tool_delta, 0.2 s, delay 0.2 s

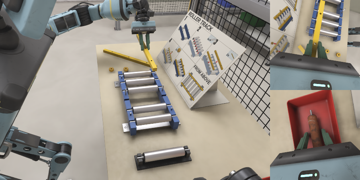R 337 544 169, 52 85 13, 24 0 -97, 44. L 65 434 829, 13 77 -63, -98 0 -20, 18. Base. Camera 564, 2 65 76, 100 -4 0

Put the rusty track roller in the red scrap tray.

R500500500500500500505 L500500500500500500492 B500500500
